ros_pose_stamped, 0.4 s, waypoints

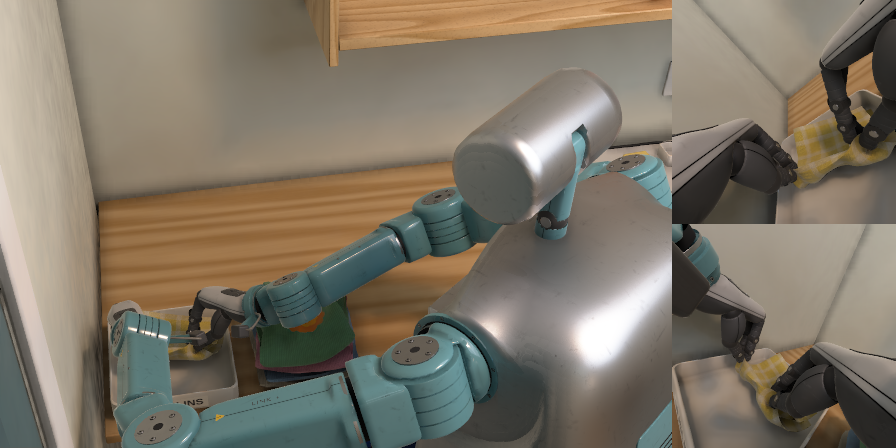R 549 184 62, 27 40 -88, 96 -17 22, 0, tips 16 39 125, 22 52 126, 8 52 125. L 610 267 63, 21 -8 -97, -92 33 -22, 0, tips 15 -42 124, 22 -51 126, 4 -41 120. Base. Camera -355 862 1234, 51 -57 -64, -74 -67 1
right_pose: {position: {x: 0.5493, y: 0.1840, z: 0.0617}, orientation: {x: -0.726, y: -0.641, z: -0.240, w: 0.060}}
right_gripper: {position: 0.0000}
right_thumb: {thumb_x: 0.0159, thumb_y: 0.0386, thumb_z: 0.1247}
right_index: {index_x: 0.0223, index_y: 0.0520, index_z: 0.1262}
right_middle: {middle_x: 0.0075, middle_y: 0.0519, middle_z: 0.1252}
left_pose: {position: {x: 0.6097, y: 0.2673, z: 0.0631}, orientation: {x: -0.570, y: 0.814, z: -0.093, w: 0.063}}
left_gripper: {position: 0.0000}
left_thumb: {thumb_x: 0.0150, thumb_y: -0.0416, thumb_z: 0.1237}
left_index: {index_x: 0.0218, index_y: -0.0505, index_z: 0.1257}
left_middle: {middle_x: 0.0044, middle_y: -0.0410, middle_z: 0.1205}
base: {forward: 0.0000, left: 0.0000, turn_left: 0.000}

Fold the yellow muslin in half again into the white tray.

right_pose: {position: {x: 0.5351, y: 0.1938, z: 0.0574}, orientation: {x: -0.731, y: -0.639, z: -0.228, w: 0.077}}
right_thumb: {thumb_x: 0.0198, thumb_y: 0.0737, thumb_z: 0.1066}
right_index: {index_x: 0.0179, index_y: 0.0268, index_z: 0.1131}
right_middle: {middle_x: 0.0053, middle_y: 0.0404, middle_z: 0.1186}
left_pose: {position: {x: 0.5949, y: 0.2770, z: 0.0583}, orientation: {x: -0.571, y: 0.816, z: -0.072, w: 0.052}}
left_thumb: {thumb_x: 0.0192, thumb_y: -0.0716, thumb_z: 0.1070}
left_index: {index_x: 0.0180, index_y: -0.0250, index_z: 0.1129}
left_middle: {middle_x: 0.0049, middle_y: -0.0394, middle_z: 0.1193}
